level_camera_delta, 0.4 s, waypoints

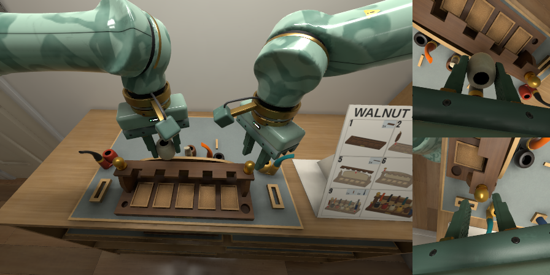R 106 279 199, 0 100 0, -44 0 90, 34. L -90 268 212, 0 100 0, -96 0 -29, 39. Base. Camera 454, 0 73 68, 100 0 0

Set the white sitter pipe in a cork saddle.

R500500500500500500499 L524513448500531499490 B500500500
